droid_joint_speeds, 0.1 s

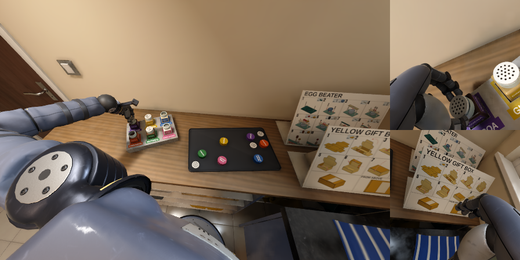R joints 59 105 -33 132 -86 73 -146, 378 -380 370, 0 0 -100, 100 0 0, 96, tips 15 -12 123, 21 106 124, 4 106 125, -13 107 122, -28 104 102. L joints 98 110 -119 105 46 -47 63, 350 639 102, 0 0 -100, -69 -72 0, 30, tips 15 -22 124, 24 -67 125, 6 -66 125, -10 -43 56, -22 -42 51. Torso joints 839. Base. Head 34 50. Camera 114 42 635, 53 35 -77, 55 -83 0

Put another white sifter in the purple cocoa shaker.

[-0.01, -0.03, 0.03, 0.00, -0.02, 0.03, 0.02, 0.00, 0.000, 0.000, 0.000, 0.000, 0.000, 0.000, 0.000, 0.000, 0.000, 0.000, 0.000, 0.000, 0.000, 0.000, 0.000, -0.01, -0.03, -0.04, -0.04, -0.02, 0.04, 0.03, 0.84, 0.000, 0.000, 0.000, 0.000, 0.000, 0.000, 0.000, 0.000, 0.000, 0.000, 0.000, 0.000, 0.000, 0.000, 0.000, 0.000, 0.000, 0.000, 0.00, 0.00, 0.00]
